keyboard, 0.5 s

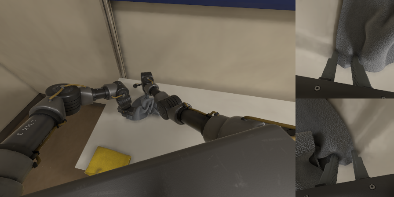R -10 717 544, 0 100 0, -34 0 94, 27. L -140 718 353, 0 100 0, 95 0 -31, 27. Base. Head -14 54. Camera 1553, 0 81 58, 100 0 0

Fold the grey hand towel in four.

R> x4 L> a1 x4
